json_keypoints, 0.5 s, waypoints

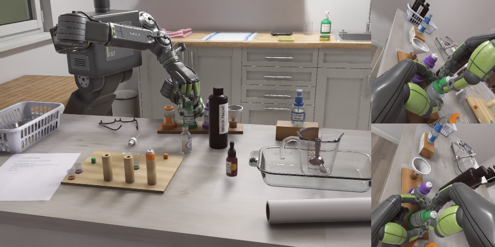R 525 -132 102, 0 0 -100, 100 -3 0, 13, tips 15 32 124, 24 58 125, 6 61 126, -10 40 60, -21 39 54. L 525 -131 63, 40 -88 -25, -91 -42 -1, 32, tips 15 -23 124, 23 -70 125, 7 -71 125, -10 -42 56, -22 -42 51. Base. Camera 1337 -1301 512, -55 77 -32, 82 57 -3
{"right": {"points": [525.6, -131.6, 222.0, 508.8, -131.7, 102.0, 541.7, -132.6, 101.9], "thumb": [15.4, 31.7, 124.2], "index": [24.3, 58.0, 125.1], "middle": [6.0, 61.3, 125.9], "ring": [-9.9, 39.9, 60.2], "little": [-21.2, 39.5, 54.1]}, "left": {"points": [476.7, -25.4, 92.3, 501.6, -141.9, 62.4, 549.0, -120.2, 62.7], "thumb": [14.7, -23.3, 124.2], "index": [23.4, -69.6, 125.1], "middle": [6.8, -71.3, 125.0], "ring": [-10.3, -42.0, 56.0], "little": [-21.9, -41.7, 50.8]}, "base": [0.0, 0.0, 0.000]}

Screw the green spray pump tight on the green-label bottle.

{"right": {"points": [528.1, -131.7, 221.4, 522.0, -123.6, 101.4, 532.6, -140.6, 101.4], "thumb": [17.3, 49.7, 118.2], "index": [22.0, 48.6, 121.4], "middle": [5.6, 49.8, 120.9], "ring": [-9.8, 41.5, 56.5], "little": [-21.4, 40.9, 51.3]}, "left": {"points": [477.1, -24.6, 91.9, 508.7, -138.0, 62.1, 542.7, -122.4, 62.3], "thumb": [17.0, -45.0, 117.9], "index": [22.0, -58.4, 122.3], "middle": [6.3, -60.1, 121.4], "ring": [-10.1, -41.8, 56.1], "little": [-21.1, -41.0, 51.1]}, "base": [0.1, 0.0, 0.000]}
